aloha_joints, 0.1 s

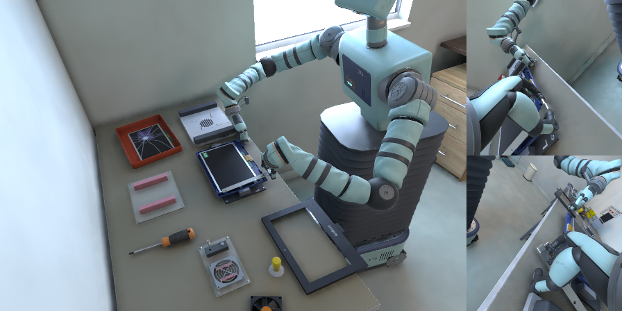R joints 63 44 -47 84 120 -81 -32, 534 -94 -1, -1 5 -100, -8 100 5, 18, tips 14 18 91, 14 61 92, 5 37 59. L joints 46 47 -22 103 111 -94 -12, 506 160 37, 5 -3 -100, -14 99 -4, 13, tips 15 -21 91, 14 -56 91, 5 -38 52. Torso joints 175. Base. Camera 747 937 797, -12 -76 -64, -97 23 -8
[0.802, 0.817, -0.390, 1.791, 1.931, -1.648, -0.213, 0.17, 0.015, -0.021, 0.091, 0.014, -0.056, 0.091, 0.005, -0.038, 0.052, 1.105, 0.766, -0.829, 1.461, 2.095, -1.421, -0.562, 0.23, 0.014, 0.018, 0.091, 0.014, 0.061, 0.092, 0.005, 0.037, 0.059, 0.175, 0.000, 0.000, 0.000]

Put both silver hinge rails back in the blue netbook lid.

[0.802, 0.817, -0.390, 1.791, 1.931, -1.648, -0.212, 0.00, 0.016, -0.032, 0.086, 0.016, -0.046, 0.088, 0.005, -0.038, 0.052, 1.102, 0.770, -0.828, 1.468, 2.087, -1.413, -0.552, 0.26, 0.014, 0.015, 0.090, 0.013, 0.062, 0.092, 0.005, 0.037, 0.062, 0.175, 0.000, 0.000, 0.000]
